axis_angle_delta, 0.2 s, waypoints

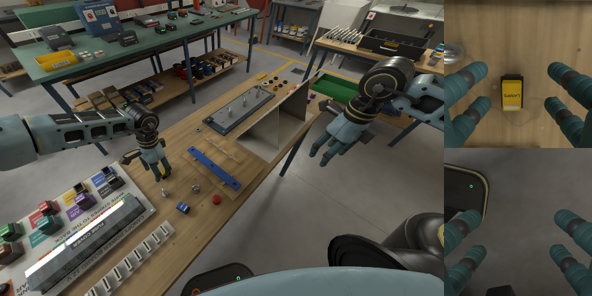R 330 -398 1068, 0 0 -100, 24 -97 0, 62, tips 19 -39 131, 19 39 131, -19 39 131, -19 -39 131. L 502 113 935, -7 12 -99, 86 51 0, 51, tips 19 33 132, 19 -34 131, -19 -34 131, -19 34 131. Base. Head -16 50. Camera 127 -23 1449, 61 -18 -77, -28 -96 0

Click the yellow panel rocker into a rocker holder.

right position: 0.0 0.0 0.0; rotation: 0.25 -0.30 -0.92 0.5; gripper: 6.3; thumb: 0.0 0.0 0.0; index: 0.0 0.0 0.0; middle: 0.0 0.0 -0.1; ring: 0.0 0.0 -0.1
left position: -0.4 -0.3 -1.4; rotation: 0.10 0.94 -0.33 0.2; gripper: 3.1; thumb: 0.0 -1.2 0.0; index: 0.0 1.2 0.0; middle: 0.0 1.2 0.0; ring: 0.0 -1.2 0.0
base: 0.0 0.0 0.0
